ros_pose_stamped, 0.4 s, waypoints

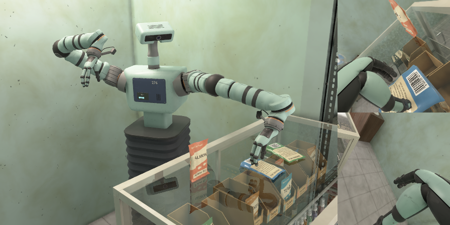R 372 -136 253, 0 0 -100, 100 0 0, 81, tips 13 -10 103, 18 89 104, 3 90 105. L 496 598 38, 0 -8 -100, -93 35 -3, 50, tips 13 -8 105, 18 -70 105, 3 -71 105. Camera 1504 662 530, -89 -34 -31, -35 94 -3
right_pose: {position: {x: 0.3717, y: -0.1363, z: 0.2528}, orientation: {x: -0.707, y: -0.707, z: 0.001, w: 0.001}}
right_gripper: {position: 0.0806}
right_thumb: {thumb_x: 0.0126, thumb_y: -0.0103, thumb_z: 0.1033}
right_index: {index_x: 0.0178, index_y: 0.0890, index_z: 0.1043}
right_middle: {middle_x: 0.0034, middle_y: 0.0896, middle_z: 0.1053}
left_pose: {position: {x: 0.4956, y: 0.5983, z: 0.0382}, orientation: {x: 0.567, y: -0.823, z: 0.035, w: 0.022}}
left_gripper: {position: 0.0499}
left_thumb: {thumb_x: 0.0131, thumb_y: -0.0081, thumb_z: 0.1045}
left_index: {index_x: 0.0177, index_y: -0.0704, index_z: 0.1054}
left_middle: {middle_x: 0.0034, middle_y: -0.0707, middle_z: 0.1051}

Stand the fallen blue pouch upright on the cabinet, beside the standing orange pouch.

right_pose: {position: {x: 0.3718, y: -0.1360, z: 0.2526}, orientation: {x: -0.707, y: -0.707, z: 0.001, w: 0.001}}
left_pose: {position: {x: 0.4927, y: 0.5934, z: 0.0200}, orientation: {x: 0.532, y: -0.847, z: 0.016, w: 0.006}}
left_gripper: {position: 0.0498}
left_thumb: {thumb_x: 0.0131, thumb_y: -0.0094, thumb_z: 0.1045}
left_index: {index_x: 0.0177, index_y: -0.0706, index_z: 0.1054}
left_middle: {middle_x: 0.0034, middle_y: -0.0709, middle_z: 0.1052}
